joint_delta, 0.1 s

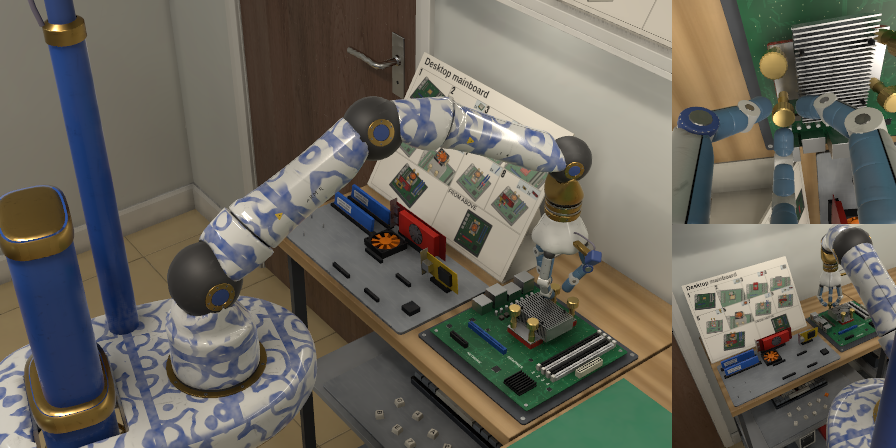R joints -10 54 -26 63 22 68 -170, 653 -29 74, -1 0 -100, -91 42 0, 24, tips 0 -20 146, 18 10 147, -18 10 147. Torso joints 538. Base. Camera -156 -1246 1212, 27 77 -57, 94 -35 -4

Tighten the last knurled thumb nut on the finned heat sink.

R500500499501501499503501t500500500i500500500m500500500
